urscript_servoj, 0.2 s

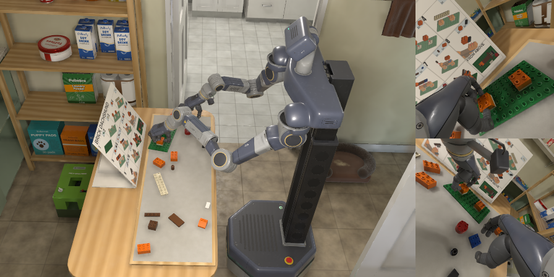R joints 62 41 -77 113 25 -83 30, 480 -206 917, 1 0 -100, 100 4 1, 42, tips 15 18 124, 23 76 126, 6 75 125, -10 40 66, -21 39 60. L joints -2 58 -57 59 23 -67 40, 625 -54 887, 0 0 -100, -98 21 0, 19, tips 17 -24 106, 17 -69 107, 7 -45 63, -10 -43 56, -22 -41 51. Torso joints 592. Base. Camera 439 1408 2253, -2 -74 -67, -100 -1 4
servoj([1.0748, 0.7126, -1.3491, 1.9763, 0.4451, -1.4501, 0.5196]) # right
rq_move(143) # right
set_thumb([0.015, 0.018, 0.124]) # right
set_index([0.023, 0.076, 0.126]) # right
set_middle([0.006, 0.075, 0.125]) # right
set_ring([-0.010, 0.040, 0.066]) # right
set_little([-0.021, 0.039, 0.060]) # right
servoj([-0.0417, 1.0141, -0.9902, 1.0251, 0.4013, -1.1773, 0.6914]) # left
rq_move(205) # left
set_thumb([0.017, -0.024, 0.106]) # left
set_index([0.017, -0.069, 0.107]) # left
set_middle([0.007, -0.045, 0.063]) # left
set_ring([-0.010, -0.043, 0.056]) # left
set_little([-0.022, -0.041, 0.051]) # left
set_torso([0.592])
set_base([0.000, 0.000, 0.0000])

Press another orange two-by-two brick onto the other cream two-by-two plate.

servoj([1.0758, 0.7121, -1.3498, 1.9776, 0.4444, -1.4504, 0.5199]) # right
rq_move(142) # right
set_thumb([0.015, 0.017, 0.125]) # right
set_index([0.023, 0.075, 0.126]) # right
servoj([-0.0249, 1.0271, -0.9781, 1.0661, 0.4030, -1.2293, 0.6961]) # left
rq_move(204) # left
set_thumb([0.016, -0.023, 0.106]) # left
set_index([0.017, -0.070, 0.107]) # left
set_middle([0.007, -0.044, 0.062]) # left
set_ring([-0.010, -0.044, 0.056]) # left
set_little([-0.021, -0.041, 0.052]) # left
set_base([0.000, 0.000, -0.0001])
